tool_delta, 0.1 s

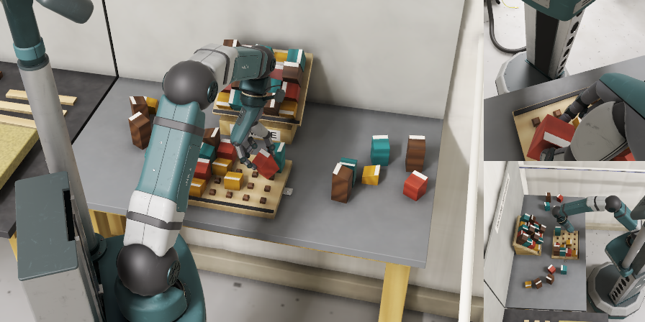R -3 1152 1304, 44 88 -16, -85 35 -40, 22, tips 15 21 124, 15 71 125, 6 45 63. Base. Camera 1270, -3 66 75, 100 4 0

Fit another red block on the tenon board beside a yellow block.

R498535490491486461485t501516496i502483496m500500500
